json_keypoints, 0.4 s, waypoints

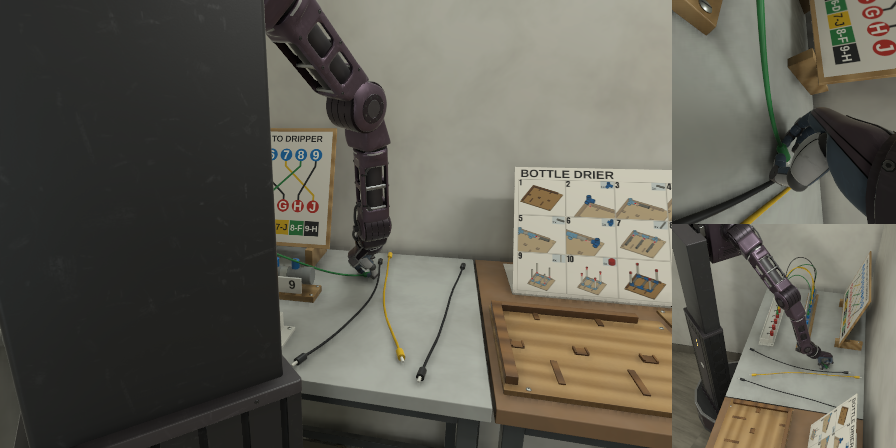R 294 -529 3, 4 -43 -90, 100 10 -1, 4, tips 15 27 90, 15 51 92, 5 36 62, -9 34 55, -18 33 50. Base. Camera -544 36 420, 84 -47 -27, -50 -87 -1
{"arm": {"points": [289.7, -476.7, 110.7, 282.3, -529.8, 2.7, 306.0, -527.4, 2.5], "thumb": [14.8, 27.1, 90.4], "index": [15.5, 50.6, 92.2], "middle": [5.0, 36.3, 62.4], "ring": [-8.5, 34.2, 55.4], "little": [-17.6, 33.1, 49.8]}, "base": [0.0, 0.0, 0.000]}

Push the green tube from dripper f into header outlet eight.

{"arm": {"points": [289.7, -476.7, 110.7, 284.1, -529.5, 2.6, 304.0, -527.6, 2.5], "thumb": [15.6, 36.2, 84.5], "index": [17.2, 39.1, 85.2], "middle": [5.0, 36.3, 59.4], "ring": [-8.5, 34.2, 53.4], "little": [-17.6, 33.1, 47.7]}, "base": [0.1, -0.1, 0.001]}
